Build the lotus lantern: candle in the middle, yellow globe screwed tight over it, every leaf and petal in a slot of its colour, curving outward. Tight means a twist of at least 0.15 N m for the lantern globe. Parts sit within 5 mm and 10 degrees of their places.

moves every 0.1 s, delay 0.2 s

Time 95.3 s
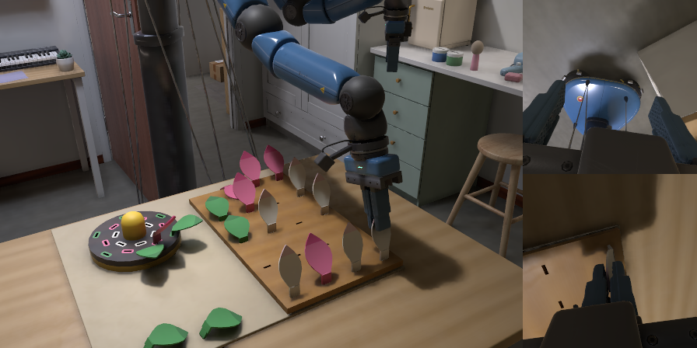C527 R546628441515596475547471417008e494554521 L588602613500600500481500402094e524567654

R500497500
R500489500500500500497
R499479500500501500500
R496469501502506499500
R490464502504512498505
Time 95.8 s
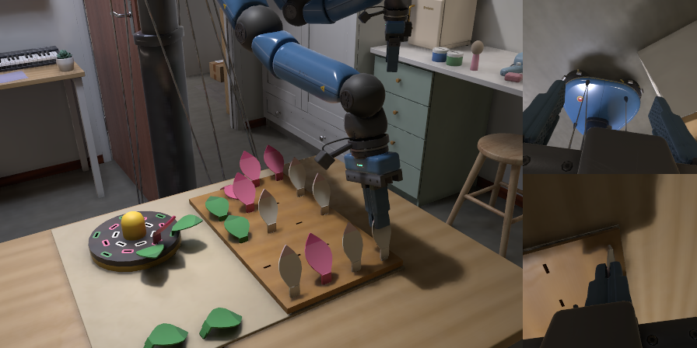C527 R546626441514596475547471417003e494555522 L588602613500600500481500402094e524567654

R477463505507520498500
R464465507510527498500
R455471507511532498500
R450478507511535498500
R449484506511538499500
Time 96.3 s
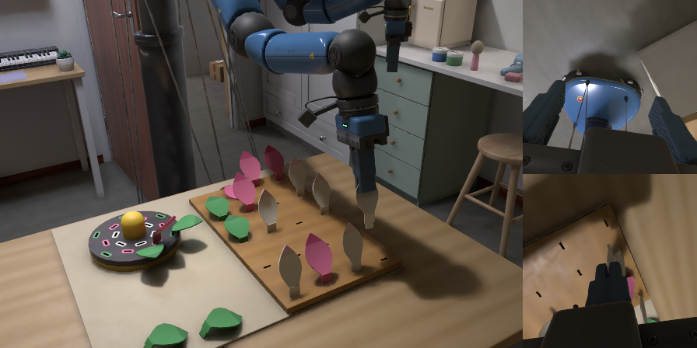C527 R537607443511597480520478404003e489559523 L589602613500600500481500402094e524567654

R450488504510539500500
R451490502509540501500
R451492499507541501500
R452494496503541501500
R452496495500541501500
